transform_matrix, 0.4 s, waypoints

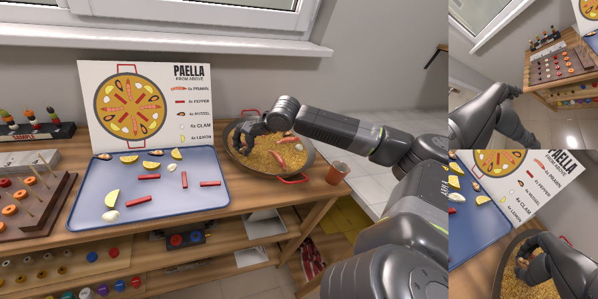R 471 -454 56, 0 0 -100, 100 -9 0, 20, tips 15 29 124, 24 64 125, 7 64 125, -10 43 56, -22 42 51. L 443 399 241, 0 0 -100, -100 0 0, 96, tips 15 12 123, 21 -106 124, 4 -106 125, -13 -107 122, -28 -104 102. Base. Head -39 34. Camera 138 -56 481, 56 -52 -65, -62 -78 10
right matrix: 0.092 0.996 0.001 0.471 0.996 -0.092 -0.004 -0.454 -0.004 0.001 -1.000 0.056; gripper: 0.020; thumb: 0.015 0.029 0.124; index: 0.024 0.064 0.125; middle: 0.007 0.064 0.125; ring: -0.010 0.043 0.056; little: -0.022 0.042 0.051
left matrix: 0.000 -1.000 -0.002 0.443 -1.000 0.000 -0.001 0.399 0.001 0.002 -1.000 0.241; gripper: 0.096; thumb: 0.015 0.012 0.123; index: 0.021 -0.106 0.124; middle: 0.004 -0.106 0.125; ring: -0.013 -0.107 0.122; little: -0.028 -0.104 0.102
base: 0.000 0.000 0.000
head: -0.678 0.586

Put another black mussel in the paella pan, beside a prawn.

right matrix: 0.092 0.996 0.001 0.471 0.996 -0.092 -0.003 -0.454 -0.003 0.002 -1.000 0.042; gripper: 0.007; thumb: 0.015 0.030 0.124; index: 0.024 0.063 0.125; middle: 0.006 0.064 0.125; ring: -0.010 0.043 0.055; little: -0.021 0.041 0.052
head: -0.675 0.586
